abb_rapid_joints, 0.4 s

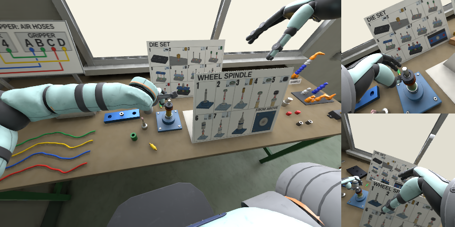R joints 126 119 -76 125 -95 88 -143, 381 -311 385, 12 45 -88, 97 -26 0, 81, tips 13 -10 103, 18 89 104, 3 90 105. L joints 93 32 -75 108 71 -84 133, 480 -101 127, -1 -42 -91, -100 4 0, 21, tips 7 -35 100, 21 -69 104, 5 -69 105. Torso joints 225. Base. Head -15 44. Camera 153 -21 492, 58 -19 -79, -26 -96 4
T_ROB_R: MoveAbsJ [126.4,119.2,-76.4,125.3,-95.2,88.4,-142.5], vmax, fine, tool0;
T_ROB_R: g_MoveTo 80.6;
T_ROB_R: Set_thumb [12.7,-10.4,103.3];
T_ROB_R: Set_index [17.8,89.0,104.3];
T_ROB_R: Set_middle [3.4,89.6,105.3];
T_ROB_L: MoveAbsJ [92.8,31.7,-74.9,108.1,70.6,-83.6,133.1], vmax, fine, tool0;
T_ROB_L: g_MoveTo 21.4;
T_ROB_L: Set_thumb [6.7,-34.6,100.3];
T_ROB_L: Set_index [21.5,-68.7,104.4];
T_ROB_L: Set_middle [4.6,-68.6,105.2];
Set_torso [225.4];
Set_base [0.0,0.0,0.0];
Set_head [-15.4,43.7];

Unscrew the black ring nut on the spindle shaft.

T_ROB_R: MoveAbsJ [126.3,118.6,-76.5,125.0,-95.4,88.2,-142.2], vmax, fine, tool0;
T_ROB_R: Set_thumb [12.6,-10.3,103.3];
T_ROB_L: MoveAbsJ [92.5,31.2,-75.0,108.0,70.5,-83.3,132.9], vmax, fine, tool0;
T_ROB_L: g_MoveTo 51.4;
T_ROB_L: Set_thumb [12.8,-7.1,104.2];
T_ROB_L: Set_index [20.6,-67.9,104.6];
T_ROB_L: Set_middle [4.6,-66.9,105.1];
Set_base [-0.3,0.0,-0.1];
Set_head [-15.3,43.7];
